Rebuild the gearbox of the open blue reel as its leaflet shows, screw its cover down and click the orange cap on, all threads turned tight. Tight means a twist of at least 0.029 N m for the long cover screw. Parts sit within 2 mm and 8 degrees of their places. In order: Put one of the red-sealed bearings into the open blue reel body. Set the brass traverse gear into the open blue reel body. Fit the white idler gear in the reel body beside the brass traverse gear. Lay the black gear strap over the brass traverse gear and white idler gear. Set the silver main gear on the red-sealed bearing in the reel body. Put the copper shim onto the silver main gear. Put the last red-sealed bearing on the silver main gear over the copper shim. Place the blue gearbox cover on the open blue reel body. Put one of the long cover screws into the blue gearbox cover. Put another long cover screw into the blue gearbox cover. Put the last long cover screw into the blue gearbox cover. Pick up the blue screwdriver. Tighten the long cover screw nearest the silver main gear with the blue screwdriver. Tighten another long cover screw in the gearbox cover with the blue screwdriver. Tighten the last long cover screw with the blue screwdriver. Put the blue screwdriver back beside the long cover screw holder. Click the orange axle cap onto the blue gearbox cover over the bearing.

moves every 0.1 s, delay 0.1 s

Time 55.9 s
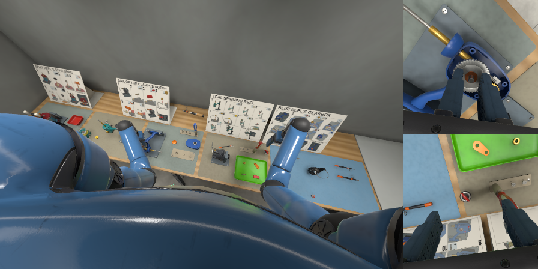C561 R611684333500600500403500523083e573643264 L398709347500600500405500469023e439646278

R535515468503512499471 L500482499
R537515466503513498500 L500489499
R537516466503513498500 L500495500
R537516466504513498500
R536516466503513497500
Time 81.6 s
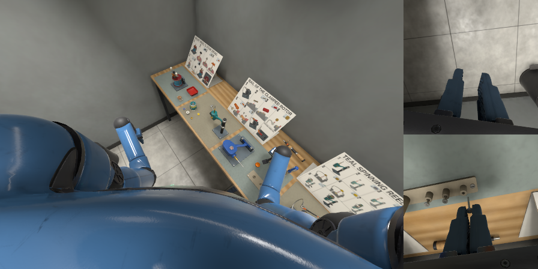C561 R622714328531593521445500583007e563648248 L398701347500600500405500469023e439646278

R456477514500506500500
R454479514500507500500
R454482515500506501500
R454485516500506501500
R452487516500506501500
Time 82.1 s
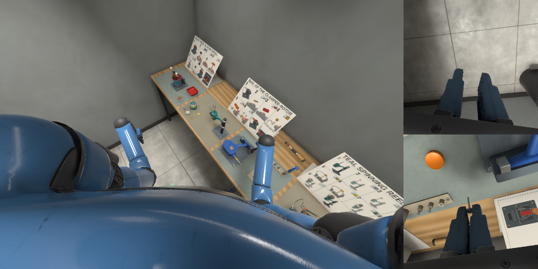C561 R600702334534593517454500589007e559648248 L398701347500600500405500469023e439646278

R452490517500506500500
R452493518500506500500
R451497519500506501500
R453501520500506501500
R456506520500506501500
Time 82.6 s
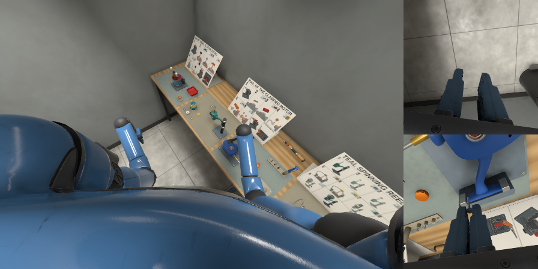C561 R571697345535593513465500594007e555647257 L398701347500600500405500469023e439646278

R461510518500505501500
R474513513500503500500
R488513506500502500500
R496508501500501501500
R500502500
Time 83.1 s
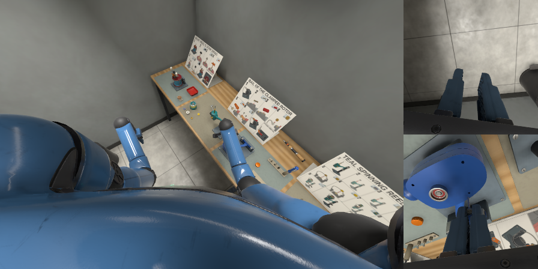C561 R554702353537593510473500596007e549643269 L398701347500600500405500469023e439646278

hold
hold
R500500500
R500501501
hold
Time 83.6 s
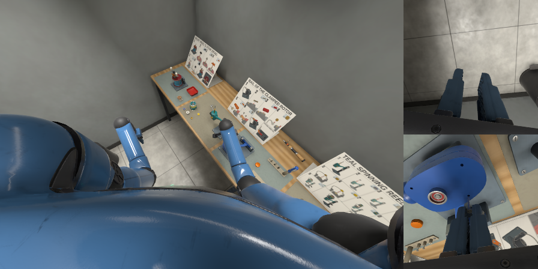C561 R553703353536593510474500596007e549643269 L398701347500600500405500469023e439646278

R501502500
R501503499
R500504499
hold
hold
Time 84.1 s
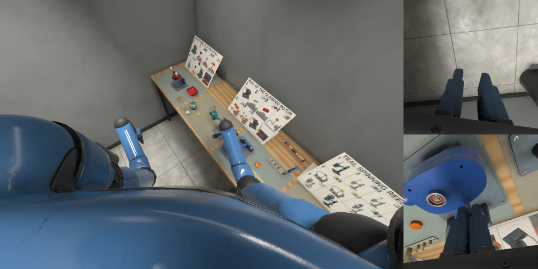C561 R554705353536593510474500596007e549643269 L398701347500600500405500469023e439646278

hold
R500504500
R500507500
R500508500
R500508500500500500507
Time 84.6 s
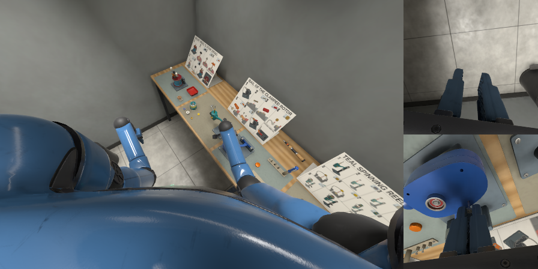C561 R554707353536593510474500596007e549642270 L398701347500600500405500469023e439646278

R500505499
hold
hold
R500498500
R502491499500502500500
